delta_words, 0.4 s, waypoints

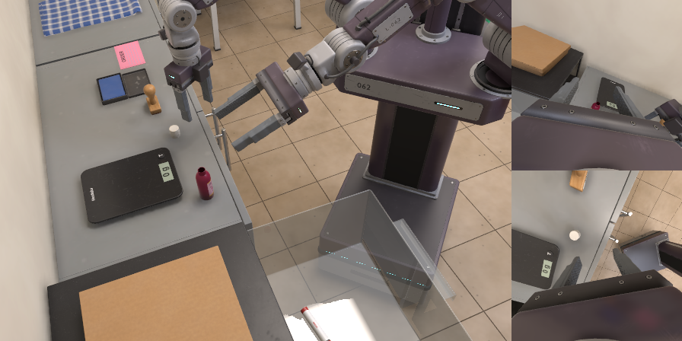R -197 818 938, 1 100 0, 58 0 82, 71. L -93 677 708, -86 39 -33, -41 -13 90, 78. Camera 1706, -5 75 66, 100 6 0

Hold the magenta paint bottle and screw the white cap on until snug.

R left 54 down 2 near 9 ccw 26 close 8 L left 36 down 93 away 25 tipnear 9 cw 5 tipleft 4 close 3
